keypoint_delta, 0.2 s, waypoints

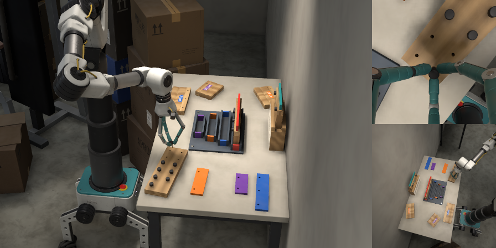R -58 1303 1752, 13 99 -2, -98 13 12, 10, tips 0 -11 198, 9 6 199, -11 6 199. Base. Camera 1381, 0 57 82, 100 0 0

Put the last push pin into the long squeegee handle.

R509490567548481496571488493t500512496i484490493m517490493 B500500500
